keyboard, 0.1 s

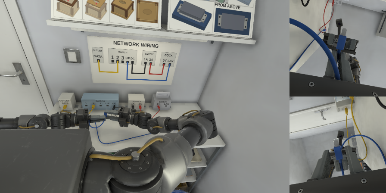R -150 537 561, -99 3 15, 4 100 1, 33. L -167 538 530, 97 3 24, 3 -100 1, 5. Base. Camera 654, 6 57 82, 99 -11 0

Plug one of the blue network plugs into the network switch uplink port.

R> d4 r1 s1 l1 L> j1 x5
